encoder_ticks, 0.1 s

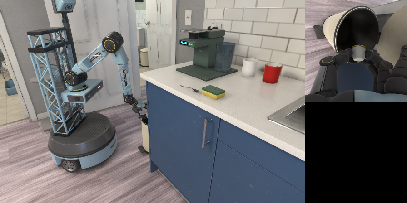R joints 15 50 16 134 -27 -29 -20, 612 107 413, 44 38 -82, 63 52 58, 35, tips 0 -21 177, 30 125 157, 0 37 181, -30 23 176. Torso joints 159. Camera 988 -1391 1319, -18 88 -45, 98 19 -3
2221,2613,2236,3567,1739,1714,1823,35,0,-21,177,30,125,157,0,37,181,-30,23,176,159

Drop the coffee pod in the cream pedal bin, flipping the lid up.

2212,2628,2247,3550,1751,1690,1817,20,0,-10,173,30,127,155,0,28,180,-30,17,174,157
